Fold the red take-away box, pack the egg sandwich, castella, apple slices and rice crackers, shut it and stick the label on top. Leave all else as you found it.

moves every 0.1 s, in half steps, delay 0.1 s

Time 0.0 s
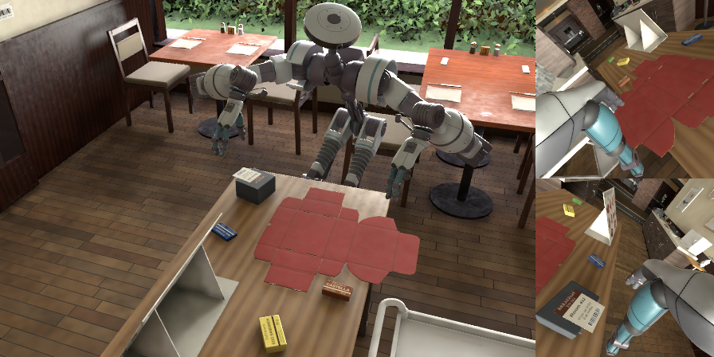C534 R460733660500600499443499418119t521486652i530630654m506630655e420720775 L608737591500600500556500583119t521513652i530370654m506370654e698747670

hold
R500496500 L500496500
R500490500e505508495 L500490500e504484501
R500478500e510510492 L500480500e507470504
R500470500e512502492 L500468500e509460506
R502462500e512490492 L502462502e507454504
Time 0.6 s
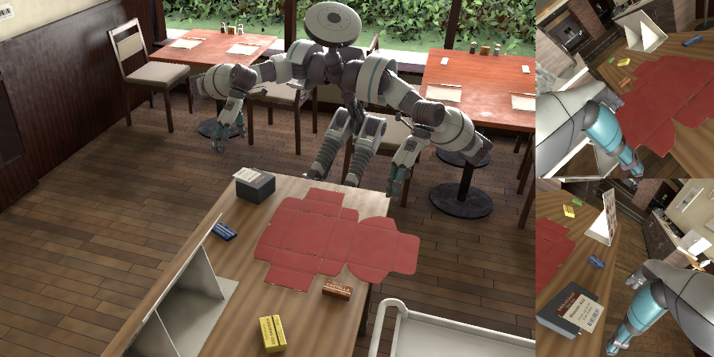C534 R460731660500600499443500418119t521486652i530630654m506630655e421721774 L608735591500600500556500583119t521513652i530370654m506370654e699744670

R502454502e512482492 L502454500e505450503
R500446500e512476490 L500446500e504446501
R500442500500500502500e512472490 L500442500e502444498
R500450500e510472492 L500448500e502450500
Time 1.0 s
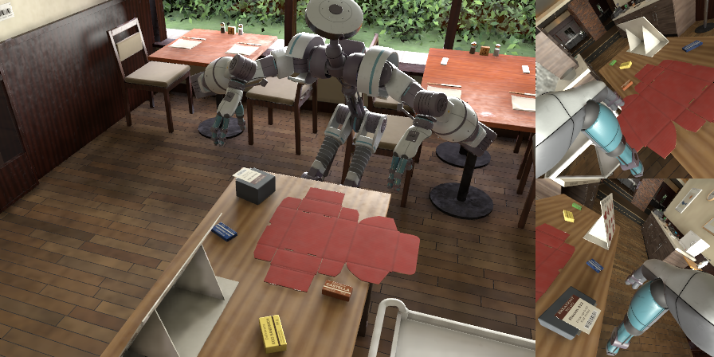C534 R460721660500600499443499418119t521486652i530630654m506630655e423718772 L608726591500600500556500583119t521513652i530370654m506370654e700733670

R500454500e509470496 L500456500e502456502
R500456500500500500500e509468498 L500458500498500502500e501458504
R500454500e509466498 L498454500e502456502
R500456500e509466498 L500456500e500456502
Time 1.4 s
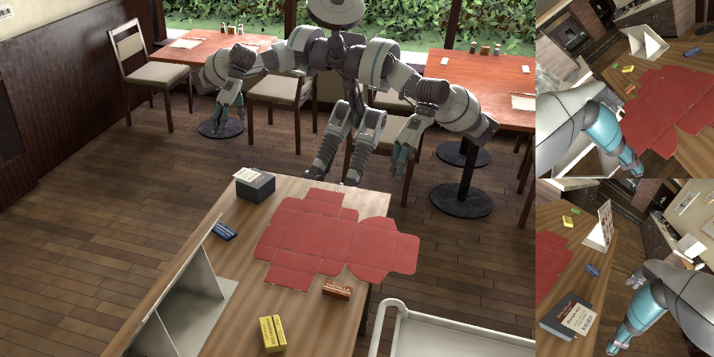C534 R460711660499600499444499417119t521486652i530630654m506630655e425711771 L608715592500600499556501583119t521513652i530370654m506370654e700723670

R500456498e509466498 L500454500e500454500
R500458498e509466498 L500458500e500456502
R500454500e508464500 L500454500e498454500
R500450502e508462500 L500450500e498454500
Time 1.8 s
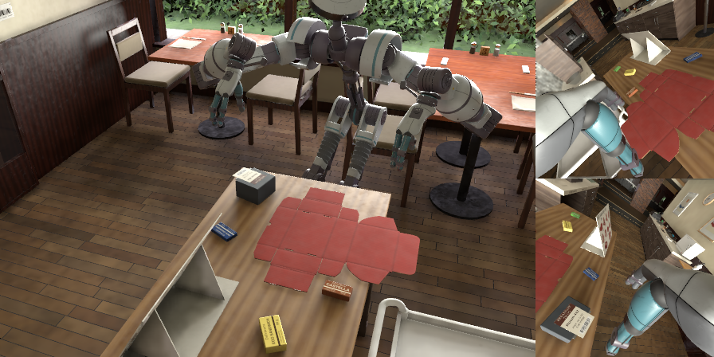C534 R460701660499600499443499418119t521486652i530630654m506630655e427704770 L608706592500600499556501583119t521513652i530370654m506370654e700714671

R500450500e508462500 L500452500e498454500
R502458500e508464502 L500456500e500456502
R500460500500500502500e509464504 L500458500e499458504
R500452500e510458502 L500452500e499454504
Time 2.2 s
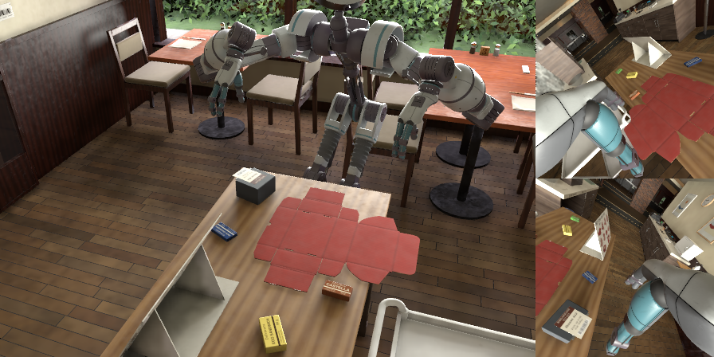C534 R460691660500600499444499417119t521486652i530630654m506630655e429696770 L608696592500600499556501583119t521513652i530370654m506370654e699704671

R502452500e512458503 L500452502e499454504
R502450500e512458503 L500452502e499452504
R500454500498500500500e513458505 L500454500e499454506
R500452500e513456507 L500452500e501452506
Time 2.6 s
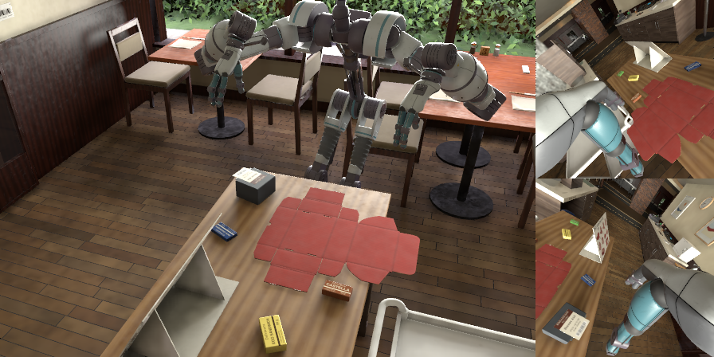C534 R460682660499600499444498417119t521486652i530630654m506630655e431688770 L608686592499600499556501583119t521513652i530370654m506370654e699695671

R500456502e514458509 L500456500e500456508
R500458502e517458508 L500458500e498456508
R502460500e519458508 L500460500e498458510
R502462498e521460509 L500458500e498458510
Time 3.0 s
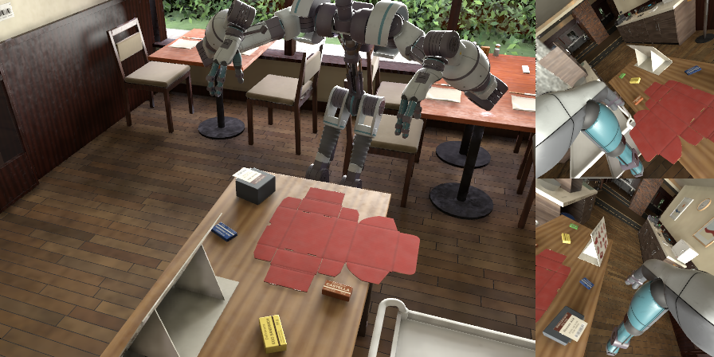C534 R460672660499600498444498417119t521486652i530630654m506630655e434679772 L608677592499600499556501583119t521513652i530370654m506370654e698685672

R500468498e525464509 L500466500e497460512
R498476500502500500500e526466514 L500476498e497464514
R498490500e524480511 L498488498e496474511
R498502498502500498500e518502502 L498502500502500498500
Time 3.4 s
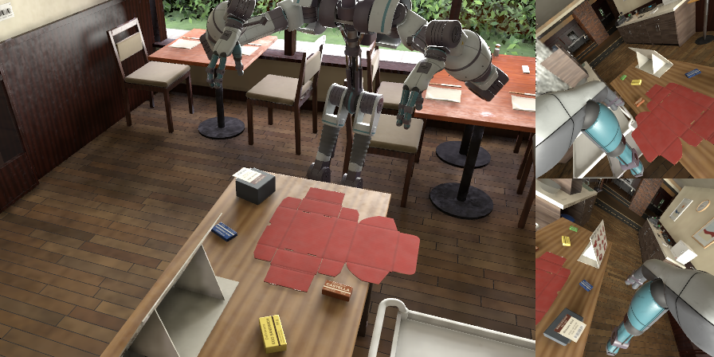C534 R460665660499600499444498417119t521486652i530630654m506630655e439671774 L608670592499600499556501583119t521513652i530370654m506370654e698677675

R498514498e511516496 L498510500
hold
hold
L502492502
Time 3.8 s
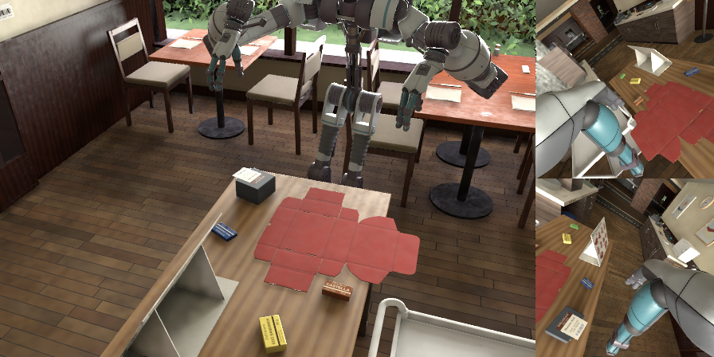C534 R460667660500600500444500417119t521486652i530630654m506630655e442672774 L608672591500600501556499583119t521513652i530370654m506370654e697676675

R502496502
E494501
E474506
E442513
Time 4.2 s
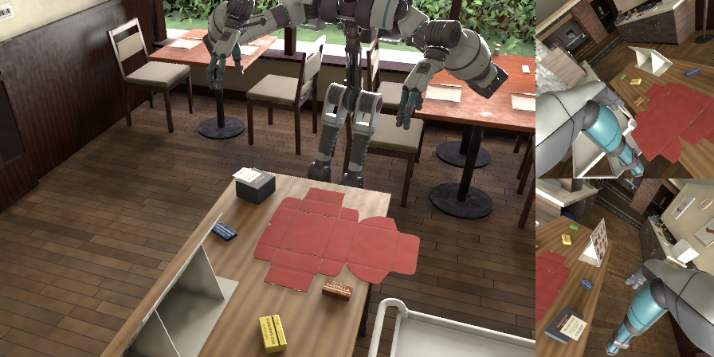C534 R460666660500600500444500417119t521486652i530630654m506630655e442672774 L608671592500600500556500583119t521513652i530370654m506370654e697675675

E407521
E378528
E360532
E356533
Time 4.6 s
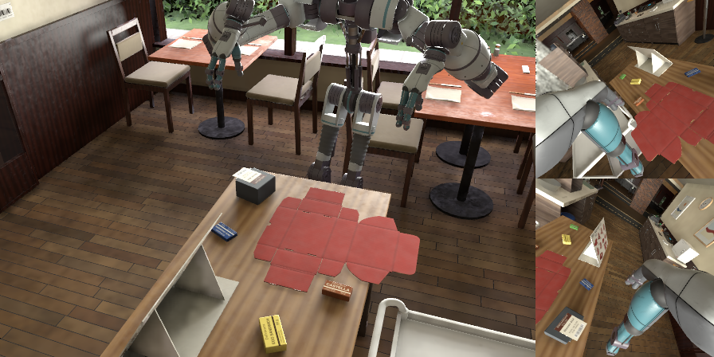C534 R460667660500600500444500417119t521486652i530630654m506630655e442672774 L608671591500600500556500583119t521513652i530370654m506370654e697675675

E367531
E391525
E426517
hold
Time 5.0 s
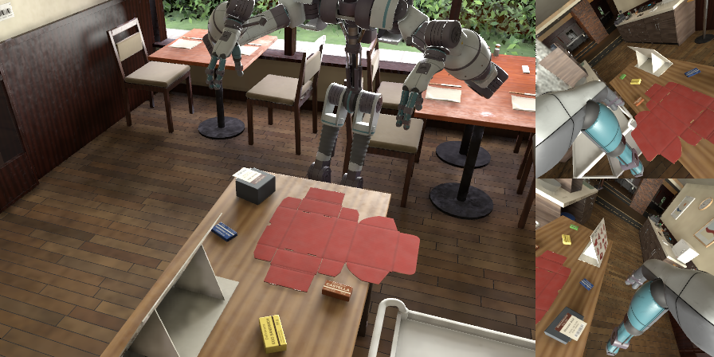C534 R460666660500600500444500417119t521486652i530630654m506630655e442672774 L608671591500600500556500583119t521513652i530370654m506370654e697675675

L500498500
hold
hold
hold
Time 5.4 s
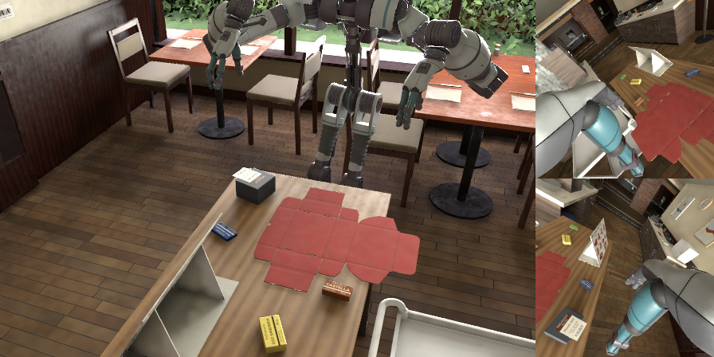C534 R460666660500600500444500417119t521486652i530630654m506630655e442672774 L608671591500600500556500583119t521513652i530370654m506370654e697675675

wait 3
B500499501
B501497503
B501495505
B501494506
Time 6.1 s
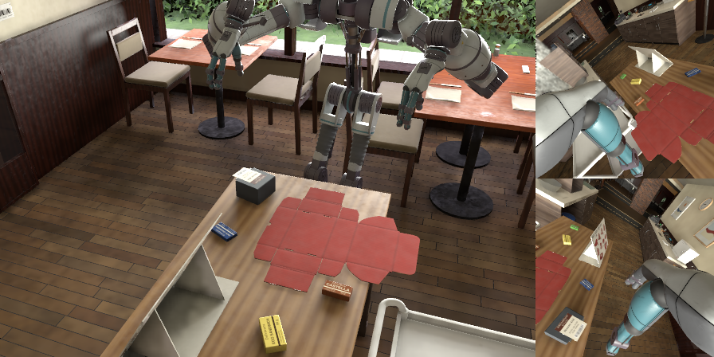C534 R460666659500600500444500417119t521486652i530630654m506630655e441672774 L609671592500600500556500583119t521513652i530370654m506370654e697675676

B501493507
B502491508
B502490509
B502489511
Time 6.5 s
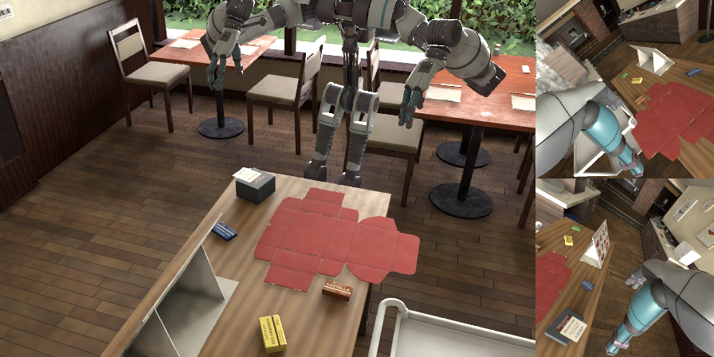C534 R460666658500600500446500416119t521486652i530630654m506630655e439672772 L610671593500600500554500584119t521513652i530370654m506370654e697675679

B502487513
B503485514
B503484515
B503483516
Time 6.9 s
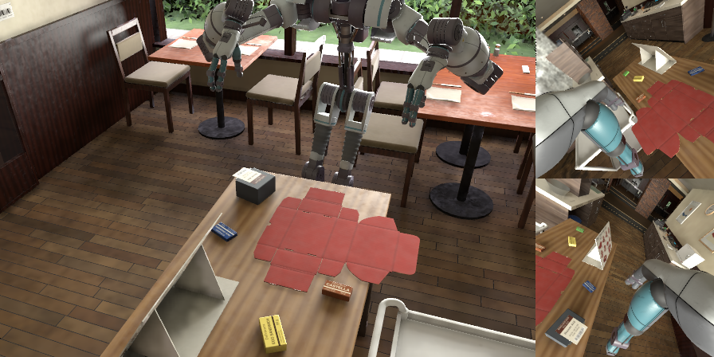C534 R460666655500600500449500414119t521486652i530630654m506630655e436672769 L613671597500600500551500586119t521513652i530370654m506370654e696675685

B504482518
B504481519
B504479520
B504478522
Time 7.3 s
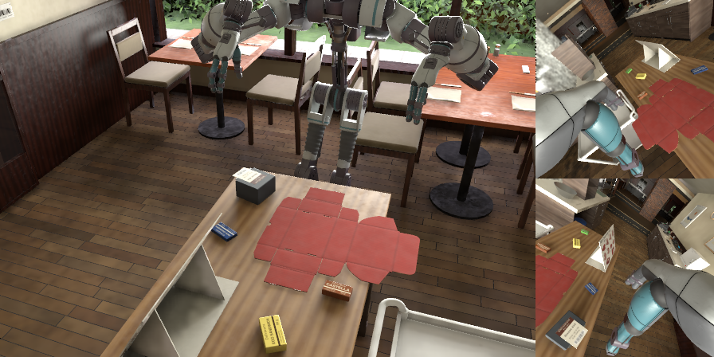C534 R461666652500600500454500411119t521486652i530630654m506630655e431672764 L616671601500600500546500589119t521513652i530370654m506370654e695675693

B505476523
B505475524
B506474525
B506473526
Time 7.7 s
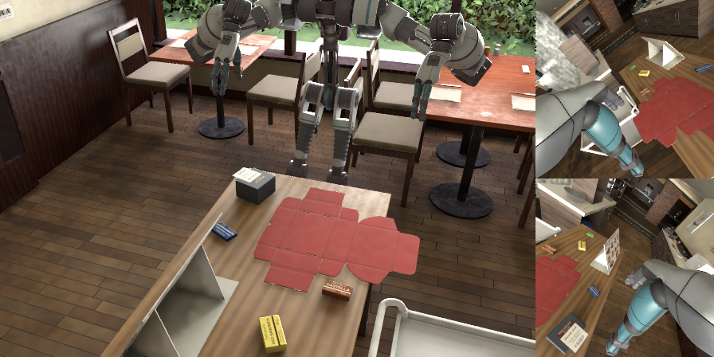C534 R462666647500600500460500409119t521486652i530630654m506630655e425672758 L620671607500600500540500592119t521513652i530370654m506370654e693675704

B506472527
R500500500 B506471528
B506470530
B507469531
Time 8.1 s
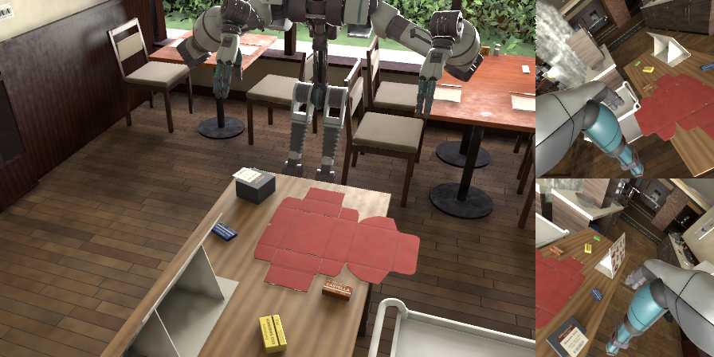C534 R464666642500600500467500406119t521486652i530630654m506630655e418672749 L625671614500600500533500595119t521513652i530370654m506370654e690675717

B507468532
B507467532
B507466533
B508465534
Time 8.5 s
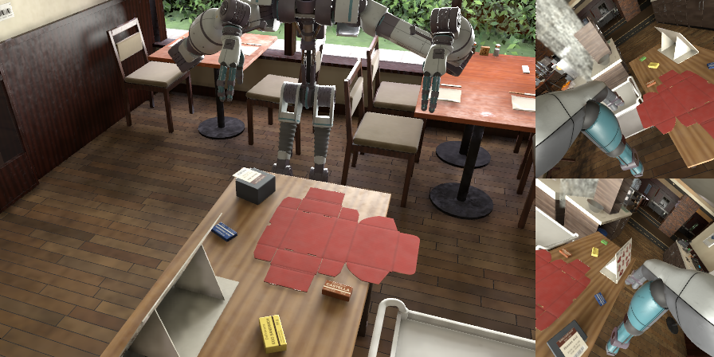C534 R467666636500600500476500403119t521486652i530630654m506630655e411672738 L629671623500600500524500597119t521513652i530370654m506370654e685675731

B508464535
B508463536
B508462536
B508462537
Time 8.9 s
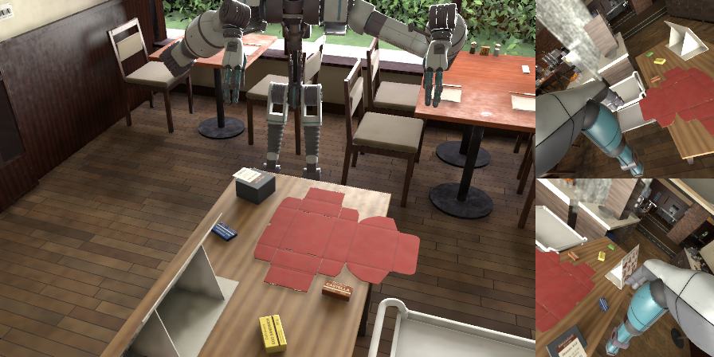C534 R470666630500600500486500401119t521486652i530630654m506630655e404672726 L633671634500600500514500599119t521513652i530370654m506370654e677675746

B508461538
B508461539
B509460539
B509459539
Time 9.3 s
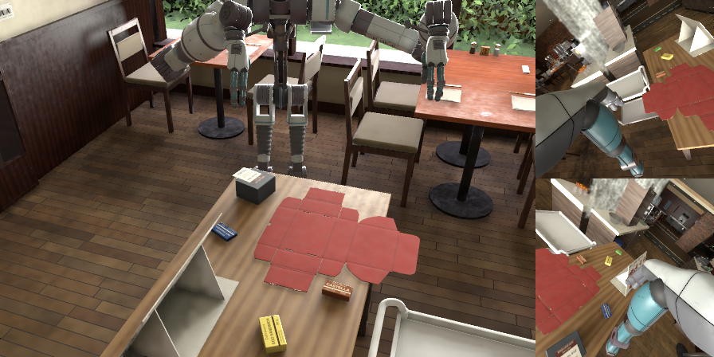C534 R474666624500600500497500400119t521486652i530630654m506630655e399672712 L636671645500600500503500600119t521513652i530370654m506370654e668675762

B509459540
B509459540
B510458541
B510457541
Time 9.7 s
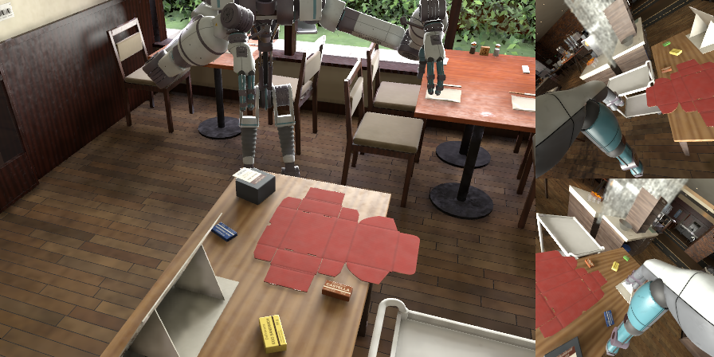C534 R479666617500600500508500400119t521486652i530630654m506630655e394672697 L638671657500600500491500600119t521513652i530370654m506370654e656675777

B509457542
B509458542
B509457542
B510457542
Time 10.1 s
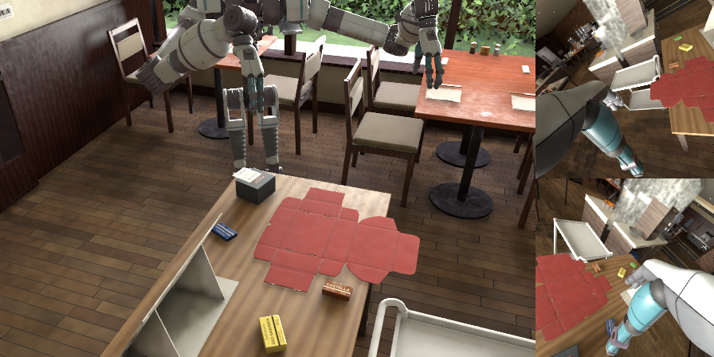C534 R486666612500600500520500402119t521486652i530630654m506630655e392672681 L638670671500600500479500598119t521513652i530370654m506370654e642675791

B510457542
B510457542
B509456542
B509456542
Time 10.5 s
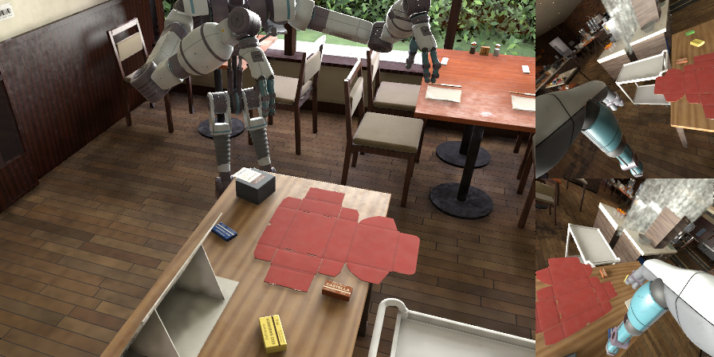C534 R493666607500600500532500405119t521486652i530630654m506630655e391672664 L637671684500600500468500595119t521513652i530370654m506370654e626675804

B510457542
B510457542
B510457542
B509457542
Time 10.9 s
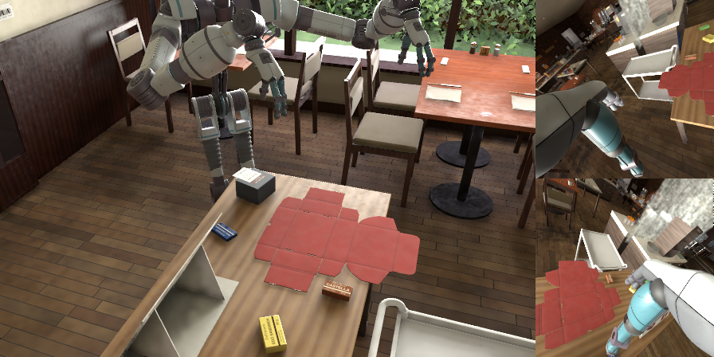C534 R500666603500600500543500410119t521486652i530630654m506630655e392672647 L634670697500600500457500590119t521513652i530370654m506370654e609675814

B509458542
B509458541
B510458541
B509458540
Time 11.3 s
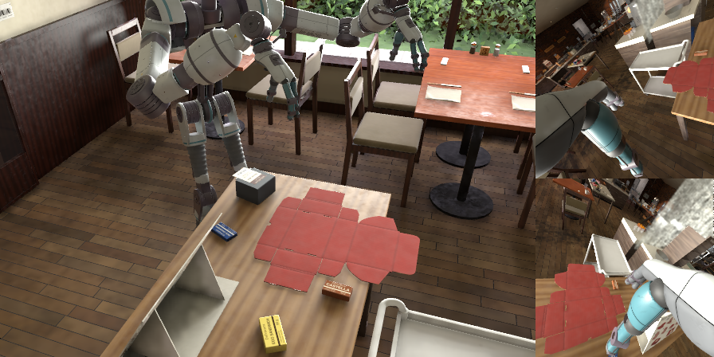C534 R508666600500600500553500415119t521486652i530630654m506630655e396672631 L630670709500600500446500584119t521513652i530370654m506370654e590675823

B509459540
B509460539
B509460539
B509461538
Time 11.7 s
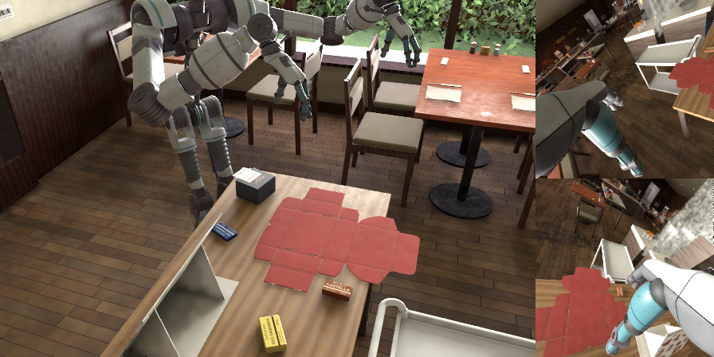C534 R516666597500600500563500422119t521486652i530630654m506630655e401672615 L624670720500600500437500578119t521513652i530370654m506370654e572675829

B508461538
B508462537
B508463536
B508464535
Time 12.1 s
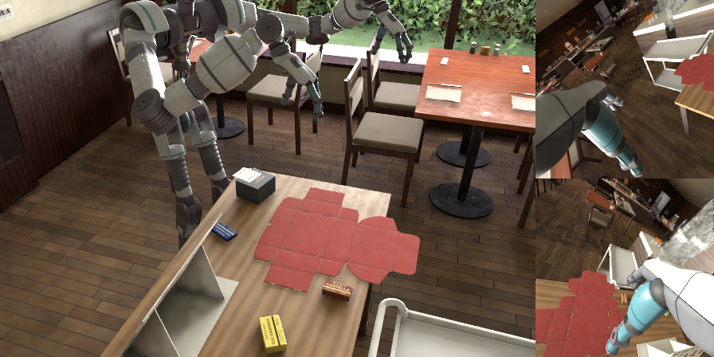C534 R523666596500600500571500429119t521486652i530630654m506630655e407672601 L618671730500600500429500570119t521513652i530370654m506370654e554675832

B508464535
B508465534
B507466533
B507467532
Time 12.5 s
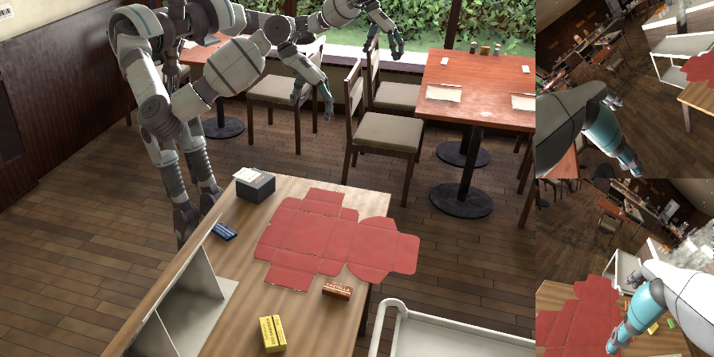C534 R530666596500600500578500437119t521486652i530630654m506630655e414672589 L611671738500600500422500563119t521513652i530370654m506370654e537675834

B507468532
B507469530
B506470529
B506471528
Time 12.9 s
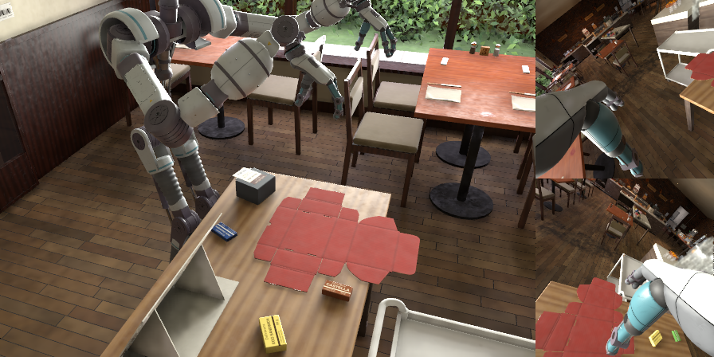C534 R537666596500600500583500444119t521486652i530630654m506630655e422672579 L605670745500600500417500556119t521513652i530370654m506370654e522675834

B505472527
B505473526
B505475525
B505476524
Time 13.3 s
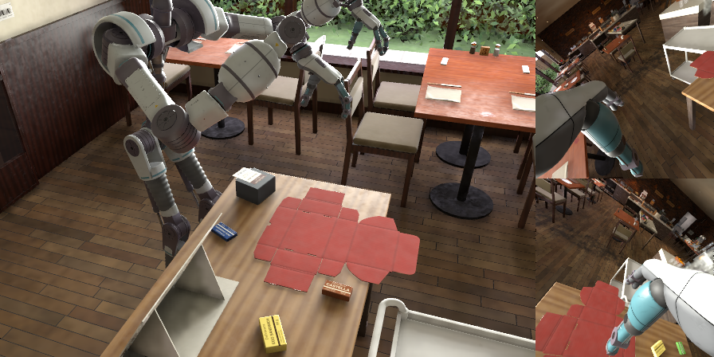C534 R542666597500600500587500451119t521486652i530630654m506630655e429672571 L598671751500600500413500549119t521513652i530370654m506370654e509675833

B505477522
B505478521
B504479520
B504481519
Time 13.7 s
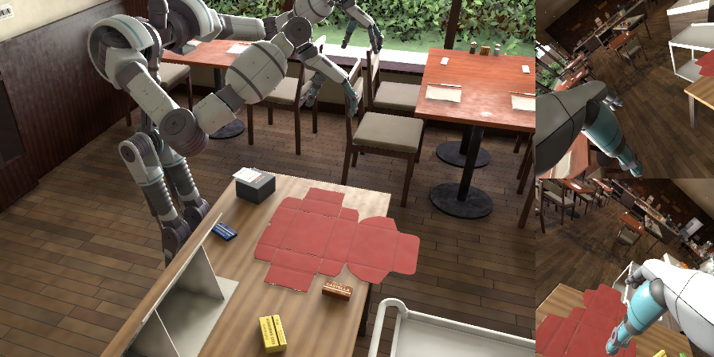C534 R547666598500600500590500456119t521486652i530630654m506630655e435672565 L593671755500600500410500543119t521513652i530370654m506370654e498675831

B504482518
B503483516
B503485515
B503486513
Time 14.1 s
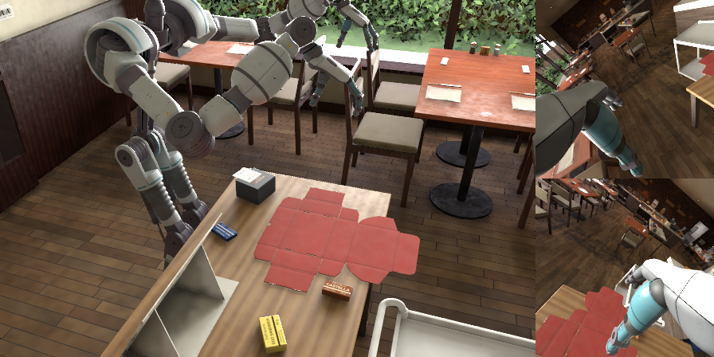C534 R550666599500600500592500461119t521486652i530630654m506630655e441672560 L588671758500600500408500539119t521513652i530370654m506370654e490675829

B503488512
B502489511
B501490510
B501491508
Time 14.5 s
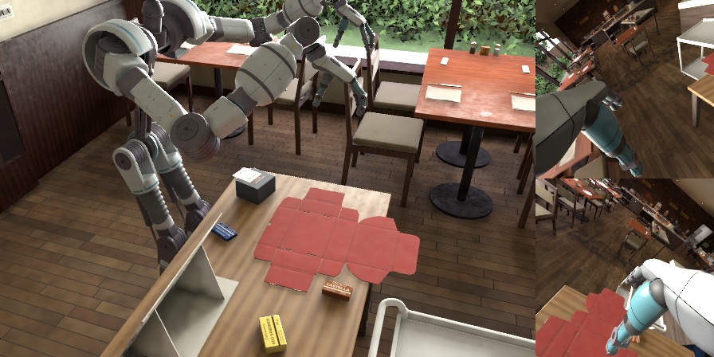C534 R552666600500600500593500464119t521486652i530630654m506630655e445672557 L585671760500600500407500536119t521513652i530370654m506370654e484675828

B501493506
B501495505
B501496504
hold
